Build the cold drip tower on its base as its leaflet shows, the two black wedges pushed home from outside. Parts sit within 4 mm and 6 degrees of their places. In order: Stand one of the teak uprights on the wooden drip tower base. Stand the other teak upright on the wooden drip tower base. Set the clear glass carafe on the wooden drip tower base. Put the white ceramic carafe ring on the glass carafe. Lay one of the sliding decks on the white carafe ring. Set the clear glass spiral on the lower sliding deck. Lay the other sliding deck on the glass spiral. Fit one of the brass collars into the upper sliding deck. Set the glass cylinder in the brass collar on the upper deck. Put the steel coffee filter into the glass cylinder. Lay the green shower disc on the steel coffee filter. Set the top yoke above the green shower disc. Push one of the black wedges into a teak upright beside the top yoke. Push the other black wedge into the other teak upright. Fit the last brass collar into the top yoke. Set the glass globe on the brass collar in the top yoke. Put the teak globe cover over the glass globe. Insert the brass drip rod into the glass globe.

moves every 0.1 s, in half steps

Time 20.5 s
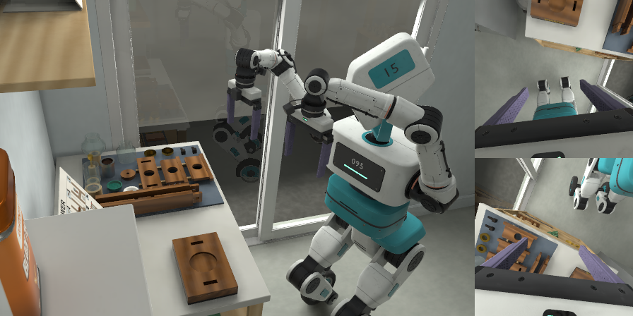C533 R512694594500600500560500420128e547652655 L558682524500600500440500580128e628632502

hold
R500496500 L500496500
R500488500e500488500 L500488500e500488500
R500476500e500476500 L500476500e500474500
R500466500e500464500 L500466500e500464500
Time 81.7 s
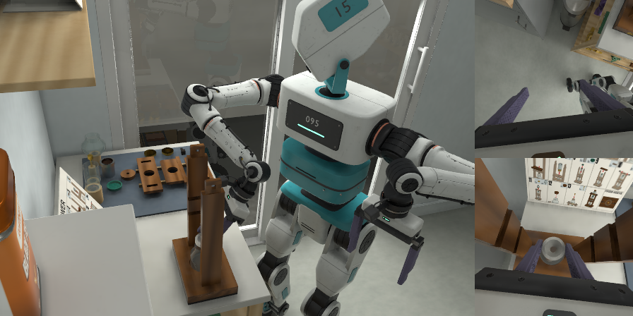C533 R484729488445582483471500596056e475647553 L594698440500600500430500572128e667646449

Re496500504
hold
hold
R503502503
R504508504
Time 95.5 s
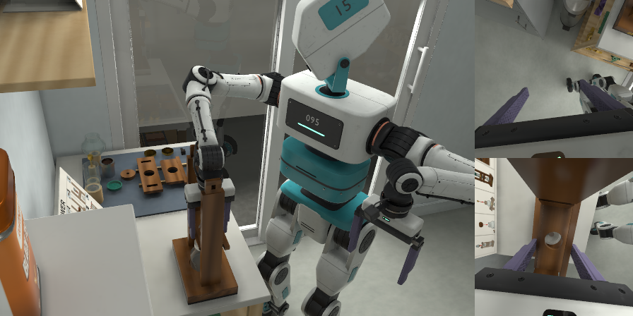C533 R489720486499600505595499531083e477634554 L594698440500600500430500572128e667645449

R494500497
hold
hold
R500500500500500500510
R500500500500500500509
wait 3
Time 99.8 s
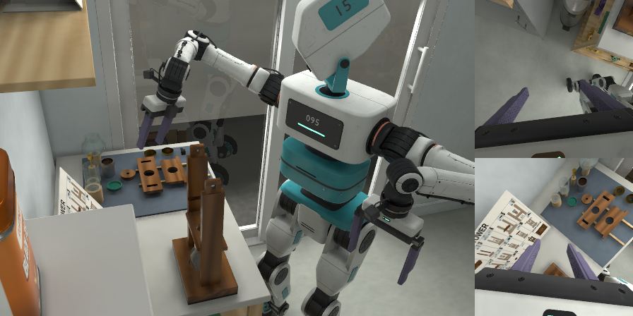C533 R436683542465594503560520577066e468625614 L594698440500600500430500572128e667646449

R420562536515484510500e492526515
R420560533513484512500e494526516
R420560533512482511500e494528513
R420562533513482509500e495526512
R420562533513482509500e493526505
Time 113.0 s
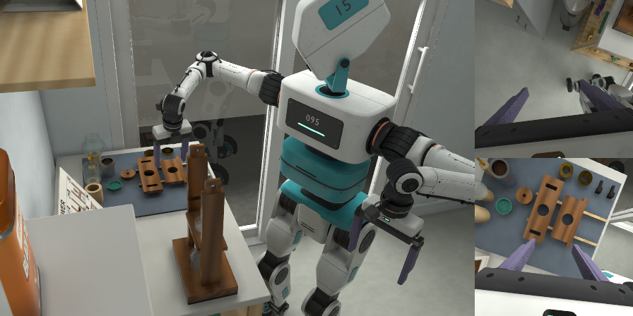C533 R447730591491598517588500548092e479655649 L594698440500600500430500572128e667645449

R494542594490524496500e572538567
R498544584491522498500e567538554
R501546568494518497500
R502544542496510499500
R501538520
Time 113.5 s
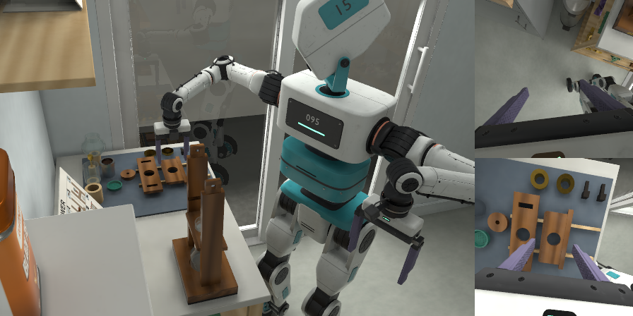C533 R447742611497599510595500531092e495662662 L594698440500600500430500572128e667645449

R500522506
hold
hold
hold
R499514499
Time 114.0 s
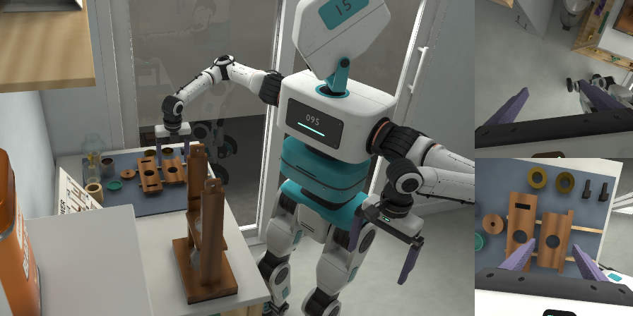C533 R447745612497599510595500531092e495662662 L594698440500600500430500572128e667645449

R499530499
R500536500500502500500
R500536500
R501534501e487484494
R499526501
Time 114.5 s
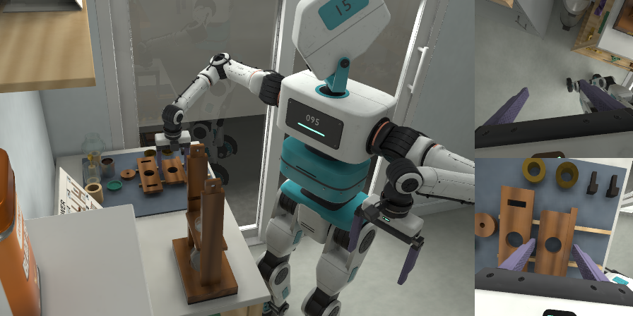C533 R447755612497599511595500530092e492660660 L594698440500600500430500572128e667645449

R500514500
hold
hold
R500500500500500500460
R500500500500500500460
R500500500500500500460
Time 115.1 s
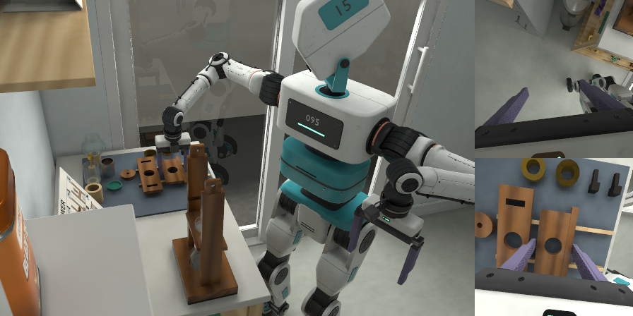C533 R447756612497599511595500530084e491659659 L594698440500600500430500572128e667645449

R500500500500500500460
R500500500500500500490
R500500500500500500490
R500500500500500500490
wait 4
R500478500
R501452496
R509438475
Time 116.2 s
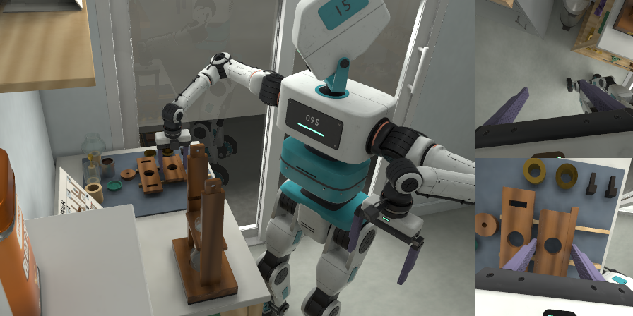C533 R447751611497599510595500530083e492659661 L594698440500600500430500572128e667645449

R516434452499502499500
R523442426
R530452409499502499500
R536458403500502497500
R540458404
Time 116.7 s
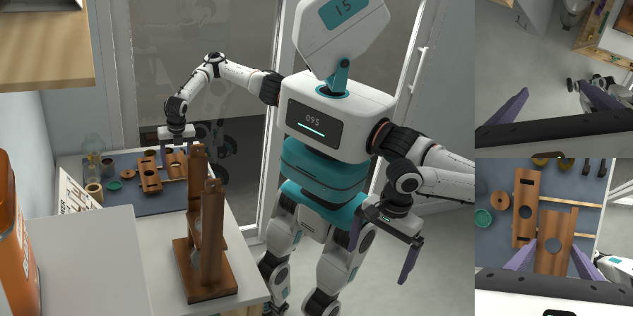C533 R454736591498600510596500528083e484656653 L594698440500600500430500572128e667645449

R544458408
R549458409499500499500
R555456415e455468433
R559456419e457462425
R564454423503498500500e460458422
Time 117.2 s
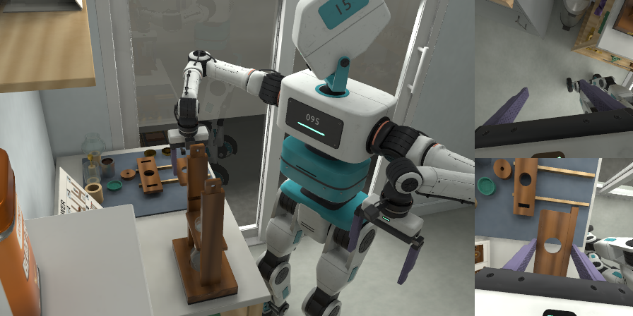C533 R468724567498600510596499528083e470649635 L594698440500600500430500572128e667645449

R570456428503496500500
R574454435503496500500
R577454438503496500500
R580456440506494500500
R580458440506494500500e497452393
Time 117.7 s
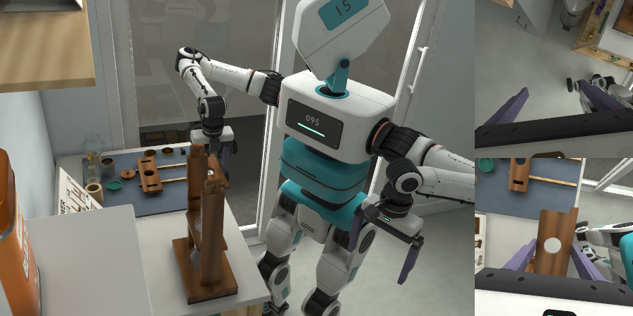C533 R488711549496599514595499532083e463638609 L594698440500600500430500572128e667645449

R575462431503496500500e507454391
R568468421500496500500e515462390
R554476409e521474393
R542482398e525486397
R528492394496502499500e529494408
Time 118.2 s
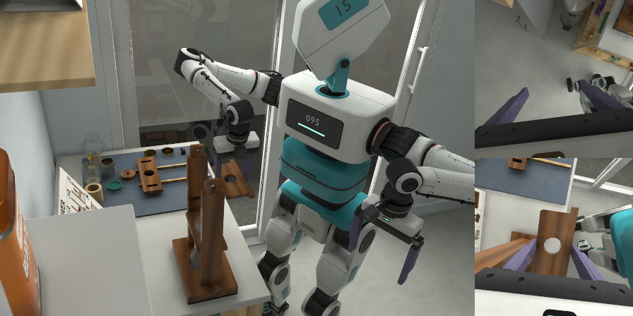C533 R504704529495599516594499535083e468628578 L594698440500600500430500572128e667645449

R515498390493504499500e529500419
R504504391490504499500e529508429
R497508398490504499500e528512439
R490512421493504499500e520512456
R487512448494502500500
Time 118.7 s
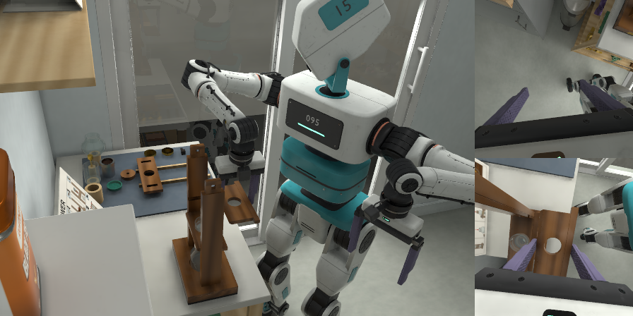C533 R507704501497599511595499531083e476630558 L594698440500600500430500572128e667645449

R490508475
hold
hold
R497500500
hold
hold
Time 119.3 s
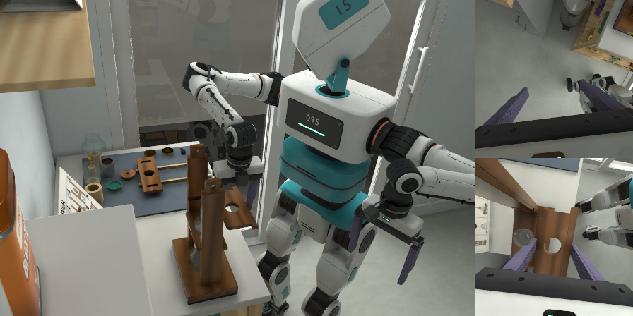C533 R506706496497599509595500531083e476631557 L594698440500600500430500572128e667645449

R493500496500502500500
R484500494503502500500
R480500493
R480500493
R475500491
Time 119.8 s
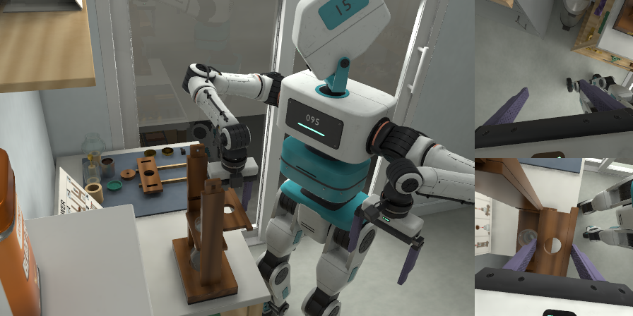C533 R502706494497599511595500530083e476632556 L594698440500600500430500572128e667645449

R474500493
R483500495
hold
hold
hold
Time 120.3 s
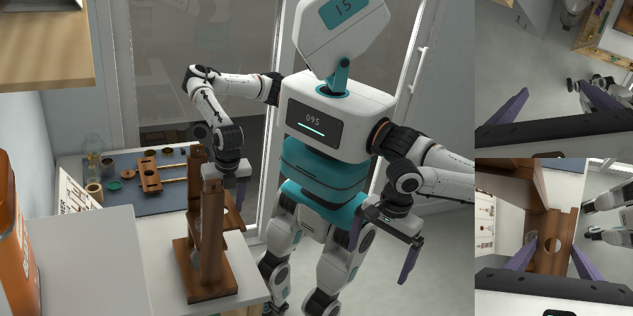C533 R498706493497599511595500530083e476633557 L594698440500600500430500572128e667645449

R486500495
R467500489
R458500487
R458500487
R462500488
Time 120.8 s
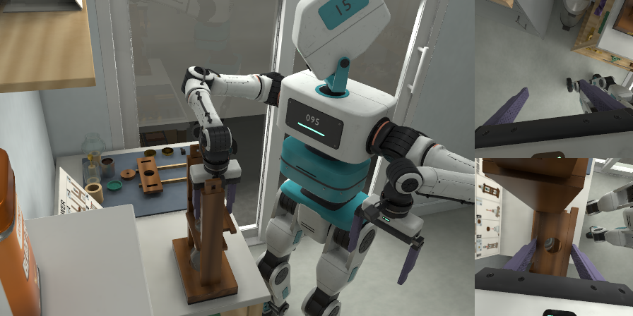C533 R490706490497599511595499530083e475634556 L594698440500600500430500572128e667645449

R467500489
R480500493
hold
hold
R499500501500500500510
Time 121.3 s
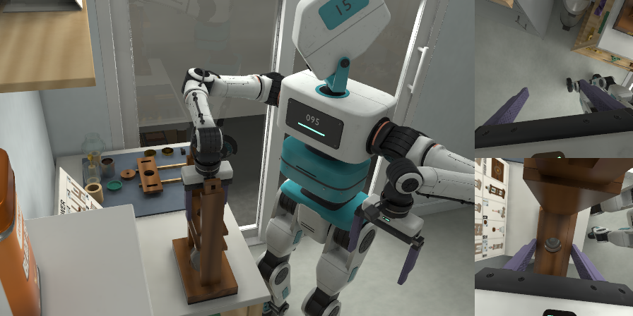C533 R486706489497599511595500530083e475635556 L594698440500600500430500572128e667645449

R499500501500500500509
hold
hold
R500496500
R501480499e506482503
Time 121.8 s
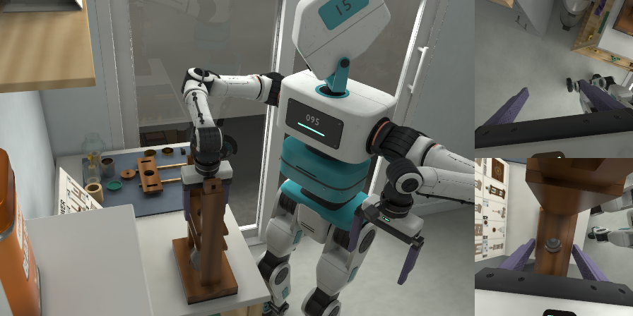C533 R486706489497599511595500530092e475635556 L594698440500600500430500572128e667645449

R501460499
R500448500
R500450500
R500470500
R500490500
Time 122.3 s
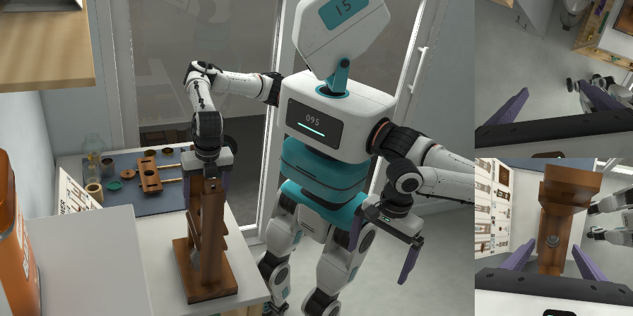C533 R486695489497599510595500530092e477630556 L594698440500600500430500572128e667645449

hold
hold
R520500507500500500474
R543502517
R560502526
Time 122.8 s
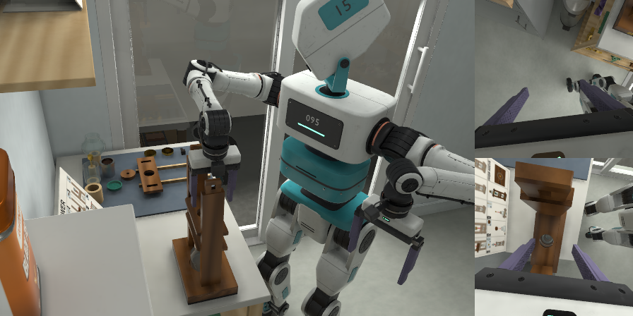C533 R492695492497599510595500530092e477629557 L594698440500600500430500572128e667645449

R571502534e498484514
R575502545e497482519
R567502557501496499500e490486526
R550506574501494496500e480492541
R528506589501492496500
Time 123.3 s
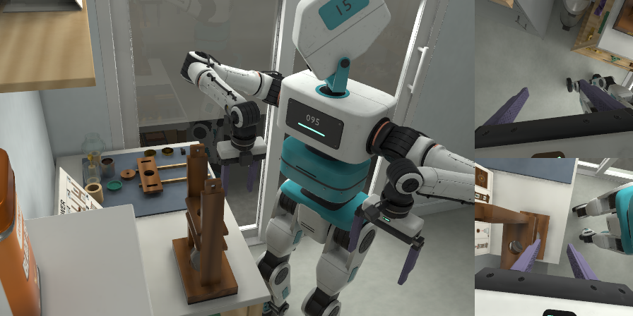C533 R508696505496599510595500533066e474625564 L594698439500600500430500572128e667645449

R504508598501490496500
R485510601501488496500
R470514599503488494500
R462518597504486493500e470528602
R453524592504486493500e478530609
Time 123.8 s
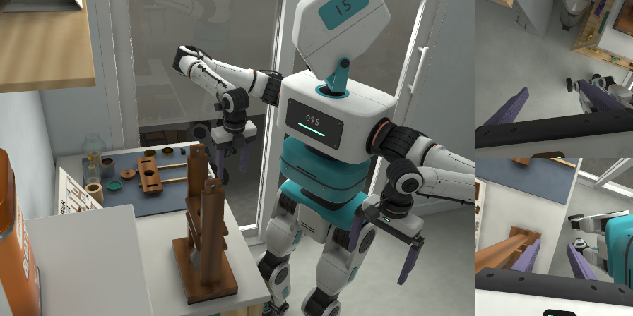C533 R504699532500600510590496543066e465629589 L594698440500600500430500572128e667645449

R445528585504486493500e485536610
R438532579502484491500e493546607
R433538572502484491500e501546600
R429540565502484491500
R425542559504484493500
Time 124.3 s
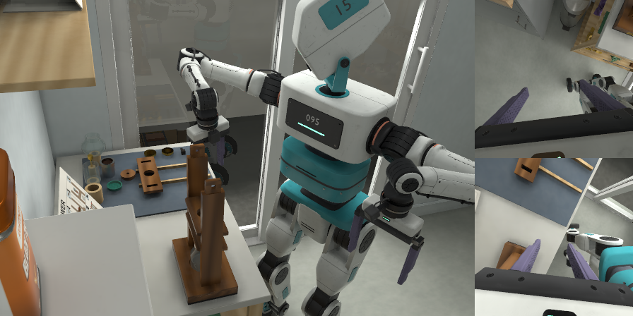C533 R485709554507599511581487557066e464641618 L594698440500600500430500572128e667645449

R425542559503486494500
R426542562501486496500
R426540565501484496500
R429538568501484499500
R430536569500484500500
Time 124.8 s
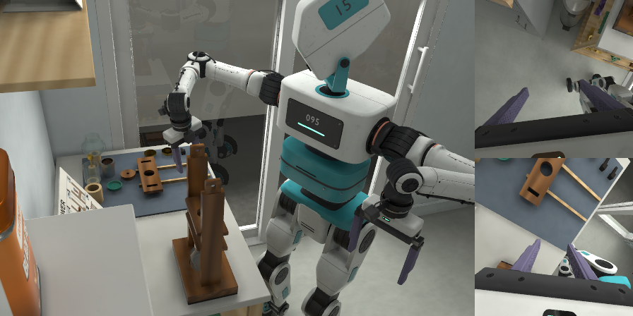C533 R467720570511598514573483567066e470650636 L594698440500600500430500572128e667645449

R432534573500484500500
R434532577500484503500
R436530577499484504500
R439528580500486506500
R440526583499486507500
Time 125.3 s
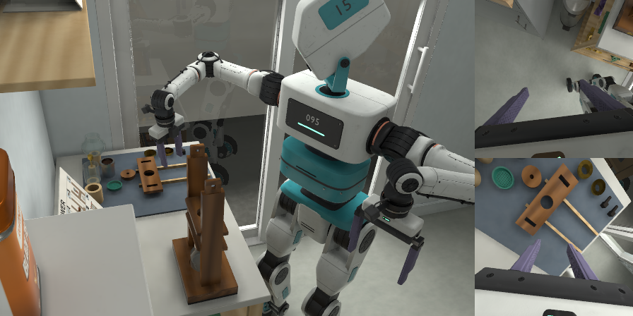C533 R447729594507599514561485577066e479654648 L594698440500600500430500572128e667645449

R441524584498484509500
R444522587498484509500e540514536
R447522589498486509500e542516534
R448520591498486511500e542514534
R448518591496486513500e541510532
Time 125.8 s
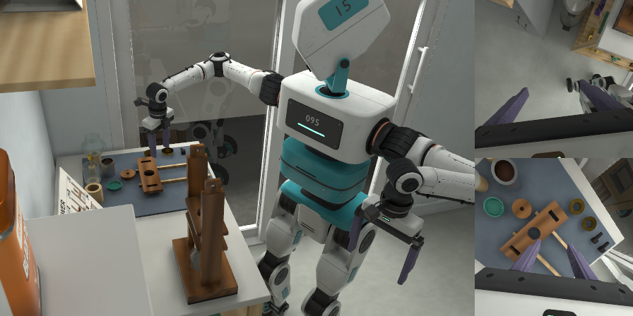C533 R432735619497599511551492586066e490658659 L594698440500600500430500572128e667646449

R451518591498486511500e540514527
R451518591498486511500e534512522
R453518589496486513500
R456522582498488511500
R464528567498490509500
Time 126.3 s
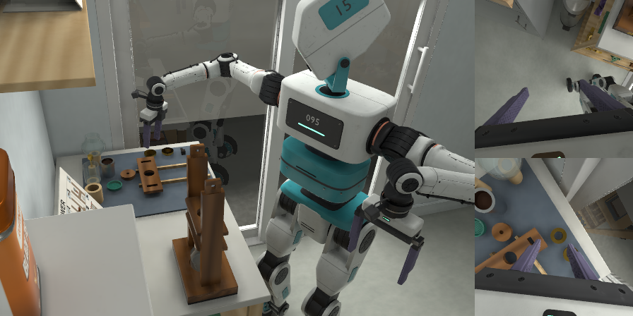C533 R420741642486599507540499592066e498660664 L594698440500600500430500572128e667645449

R477534541499494507500
R490534518
R496522504
hold
hold
hold
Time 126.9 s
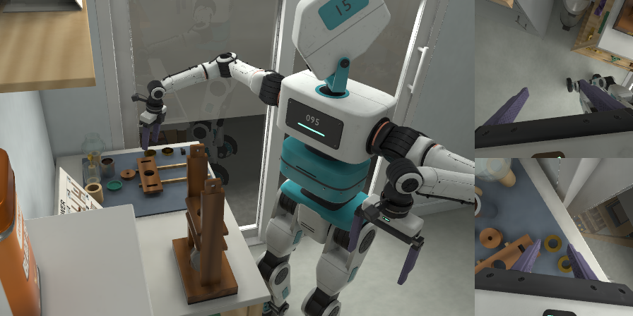C533 R417747647484598507538500592066e497660664 L594698440500600500430500572128e667645449

R500512497500498500500
R499526499
R497534500
R497534500
R499530499
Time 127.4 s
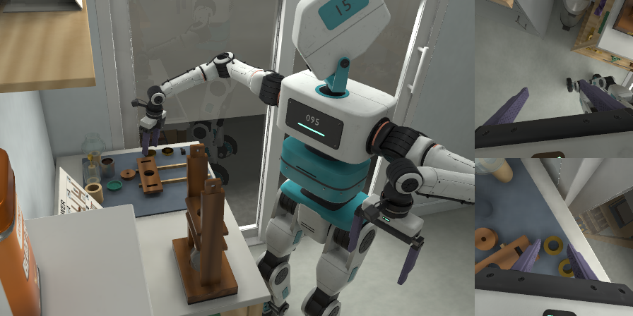C533 R417753646484598507538500593066e495659662 L594698440500600500430500572128e667645449

R499524499
R499514501
hold
hold
R500498500500500500460
R500500500500500500460
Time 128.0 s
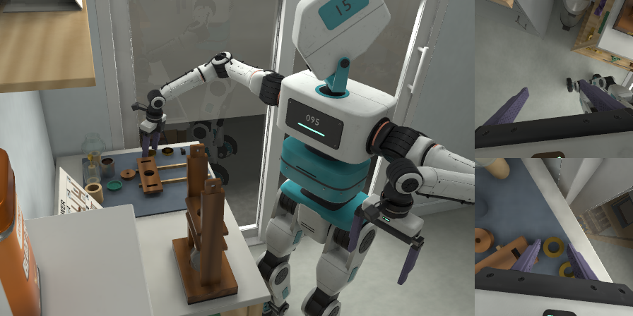C533 R417757646484598507538500593066e493659661 L594698440500600500430500572128e667645449

R500500500500500500460
hold
R499500499500500500460
R500500500500500500490
R500496500500500500490e507508504
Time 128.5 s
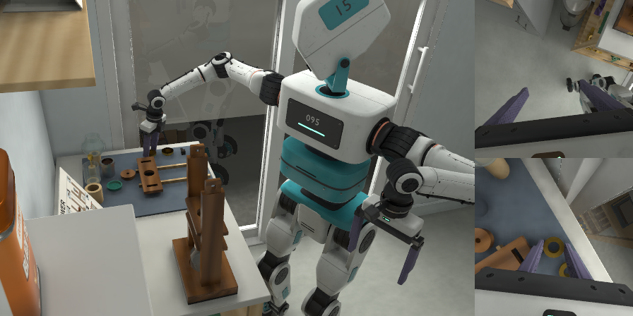C533 R417757646484598507538500593051e493659661 L594698440500600500430500572128e667645449

R499478499500500500490
R501456496
R508440483500498500500
R514434464499496499500
R522444439500494497500
